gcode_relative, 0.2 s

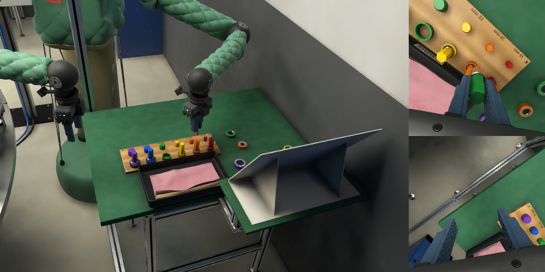R 777 135 1011, 0 0 -100, -99 12 0, 59. L 623 546 913, 0 0 -100, -69 73 0, 20. Base. Camera 1693 437 1771, -76 10 -64, 7 99 7

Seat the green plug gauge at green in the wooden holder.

T1 G91 G1 X0.2 Y-0.3 Z-0.1
T2 G91 G1 X17.8 Y-38.4 Z0.0 A0.0 B0.0 C0.0 S10.6
